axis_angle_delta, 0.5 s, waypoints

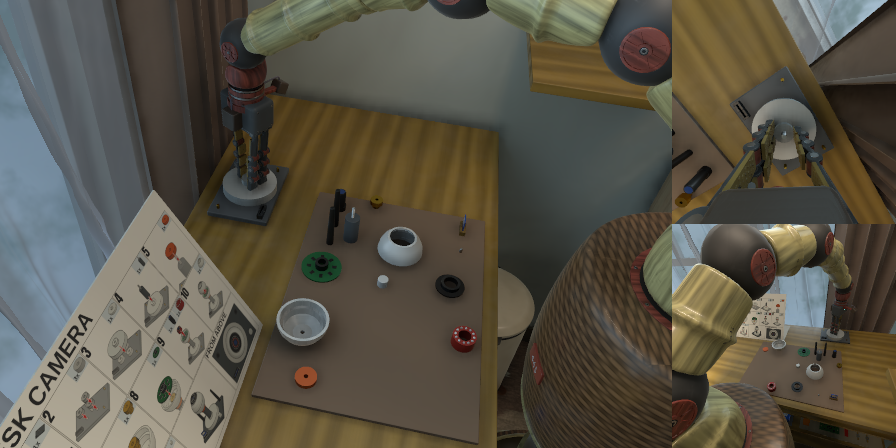R 700 -399 55, 1 0 -100, 78 -63 0, 29. Camera 541 537 829, -2 -72 -69, -100 -4 6

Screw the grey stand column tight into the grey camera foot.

position: 0.0 0.0 -0.1; rotation: 0.51 -0.69 -0.51 0.1; gripper: 4.2
